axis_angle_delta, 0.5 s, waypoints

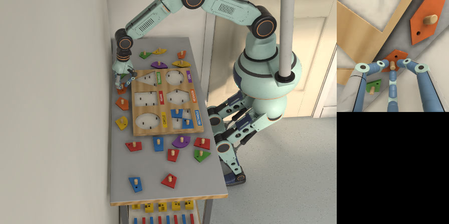R 617 67 779, 10 0 -99, 99 9 10, 21, tips 0 -19 146, 16 9 146, -16 9 146. Base. Camera 568 1567 1952, -9 -74 -67, -99 11 1

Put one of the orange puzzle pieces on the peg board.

position: 0.0 -0.1 -0.3; rotation: 0.28 -0.95 -0.10 0.1; gripper: 0.0; thumb: 0.0 0.9 0.1; index: -0.7 -0.4 0.1; middle: 0.7 -0.4 0.1
base: 0.0 0.0 0.0
